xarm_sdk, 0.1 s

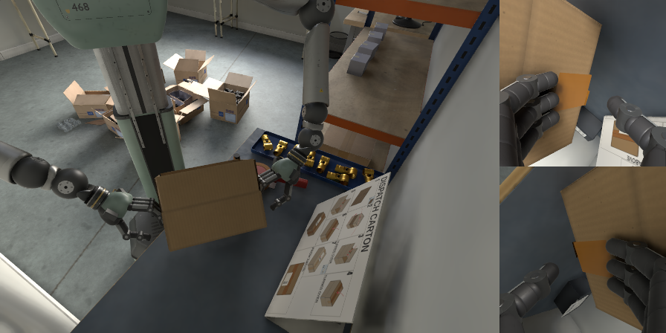R 458 -33 115, 38 66 -64, -27 75 61, 49, tips 0 -34 145, 23 32 146, 0 32 147, -23 33 147. L 480 308 117, 29 -71 -64, 36 71 -61, 50, tips 0 35 145, 23 -33 146, 0 -32 147, -23 -32 146. Base. Camera 914 64 776, -64 27 -72, 35 94 4
right.set_servo_cartesian([458.4, -33.0, 115.3, 136.7, 27.7, 176.5])
right.set_gripper_position(329)
right.move_thumb(0.0, -34.2, 144.7)
right.move_index(23.0, 31.7, 146.3)
right.move_middle(0.0, 32.4, 146.6)
right.move_ring(-23.0, 33.1, 146.5)
left.set_servo_cartesian([479.6, 308.0, 117.4, -136.7, 27.5, 176.6])
left.set_gripper_position(335)
left.move_thumb(0.0, 35.0, 145.1)
left.move_index(23.0, -33.4, 146.4)
left.move_middle(0.0, -32.4, 146.7)
left.move_ring(-23.0, -31.9, 146.3)
base.move(0.0, 0.0, 0.0)

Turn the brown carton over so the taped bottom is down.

right.set_servo_cartesian([455.2, -31.7, 107.0, 136.5, 14.2, 177.4])
right.set_gripper_position(362)
right.move_thumb(0.0, -34.6, 144.8)
right.move_index(23.0, 39.4, 147.2)
right.move_middle(0.0, 36.2, 146.8)
right.move_ring(-23.0, 33.0, 146.5)
left.set_servo_cartesian([471.2, 304.4, 107.7, -136.7, 13.9, 176.6])
left.set_gripper_position(358)
left.move_thumb(0.0, 34.8, 145.1)
left.move_index(23.0, -32.4, 146.4)
left.move_middle(0.0, -36.3, 146.5)
left.move_ring(-23.0, -38.9, 147.2)
base.move(0.1, 0.1, 0.0)
